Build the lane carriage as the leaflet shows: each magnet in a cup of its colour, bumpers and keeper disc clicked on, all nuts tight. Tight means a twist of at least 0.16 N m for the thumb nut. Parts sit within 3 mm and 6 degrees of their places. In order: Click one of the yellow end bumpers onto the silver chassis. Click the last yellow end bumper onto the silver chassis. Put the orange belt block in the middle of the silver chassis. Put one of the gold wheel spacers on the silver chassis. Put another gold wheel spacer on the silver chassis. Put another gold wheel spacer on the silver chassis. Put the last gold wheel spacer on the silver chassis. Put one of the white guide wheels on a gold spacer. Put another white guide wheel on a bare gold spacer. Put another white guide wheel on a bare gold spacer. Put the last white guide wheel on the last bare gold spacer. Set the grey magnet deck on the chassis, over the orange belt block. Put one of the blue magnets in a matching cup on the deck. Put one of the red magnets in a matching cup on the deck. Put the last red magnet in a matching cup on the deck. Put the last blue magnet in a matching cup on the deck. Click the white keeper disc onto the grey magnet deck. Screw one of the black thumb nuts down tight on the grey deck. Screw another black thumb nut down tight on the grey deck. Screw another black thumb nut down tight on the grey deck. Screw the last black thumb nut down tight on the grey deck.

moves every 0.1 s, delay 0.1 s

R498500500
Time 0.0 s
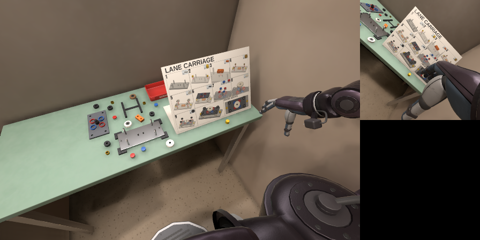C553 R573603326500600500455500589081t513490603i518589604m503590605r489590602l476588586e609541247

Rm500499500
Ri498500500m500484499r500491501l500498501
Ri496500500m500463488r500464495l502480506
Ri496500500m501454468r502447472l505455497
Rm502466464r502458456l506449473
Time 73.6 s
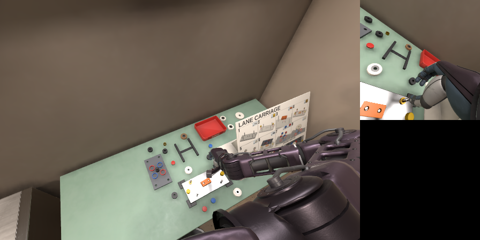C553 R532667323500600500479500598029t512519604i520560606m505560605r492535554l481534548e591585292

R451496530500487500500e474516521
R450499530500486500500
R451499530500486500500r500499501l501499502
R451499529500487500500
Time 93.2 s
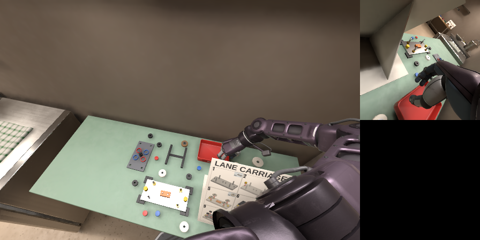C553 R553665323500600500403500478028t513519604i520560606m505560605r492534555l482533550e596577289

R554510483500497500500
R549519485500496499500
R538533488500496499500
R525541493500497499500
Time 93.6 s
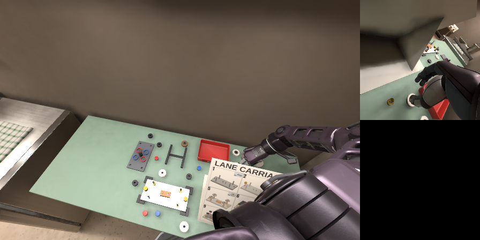C553 R574671317500600500404500473028t513519604i520560606m505560605r492534555l482533550e599574286

R511540496
R503534498500498499500
R499525499
R497518500
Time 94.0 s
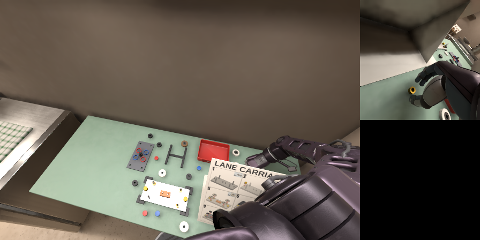C553 R579687316499600500405499470028t513519604i520560606m505560605r492534555l482533550e591593284

R498509500
hold
R499500500
hold
hold
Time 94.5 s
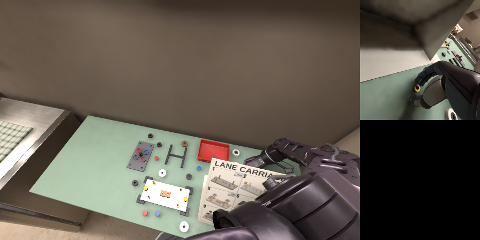C553 R579690316500600500405500470028t513519604i520560606m505560605r492534555l482533550e589596284

R498499499t500505500i500494500m500495500e500498503
R498499498
Ri500493499m500495500
Rt500504500i500493499m500495500
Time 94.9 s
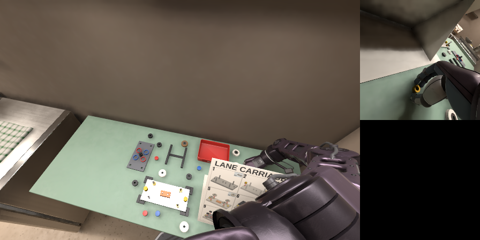C553 R579689315500600500405500470018t513523604i520553606m505555605r492534555l482533550e590595285

Rt500504500m500495500
Rt500504500i500496500m500495500
Rt500504500i499496500m500495500
Rt500499500i499501500m500495500
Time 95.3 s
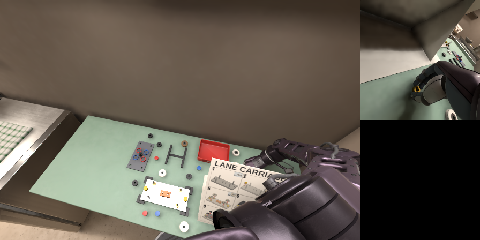C553 R579689315500600500405500470011t513526605i521549605m506550605r492534555l482533550e590595285

Rt500505499i499499499m500499499
Rt501508498i499498499m500499498r500500498l501500498
Rt500507498m500500499
Rm499497499r500500497
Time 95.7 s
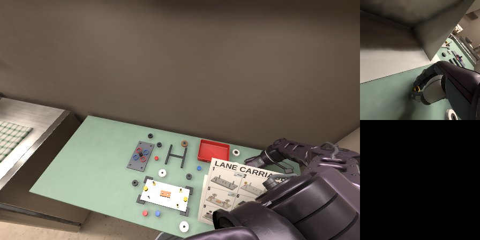C553 R579689315500600500405500470010t513527605i520549605m506549605r492534554l482533549e590595285

Ri500496499l500500498
R499497499r500500498
R499483500500501500500
R498467501500502500500
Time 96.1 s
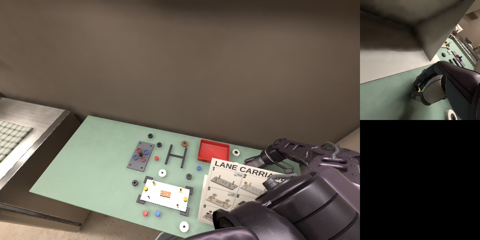C553 R579689315500600500404500470009t512527604i520548605m505549605r492534552l482533547e590594285

R493453503500503500500
R484449505500505500500
R470456511500506501500t501506499r500501499l500501499
R457468518499506501500t501507499i499496499
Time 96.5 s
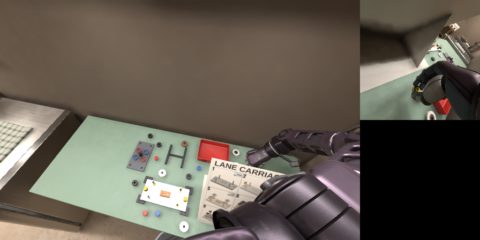C553 R575671317501600501403501476009t512527604i520548605m505549605r492534551l482533547e598577285

R448483523499506501500l500501499
R446493524500506500500r499500499l500500499
R444498524500506500500
R443499524500506500500
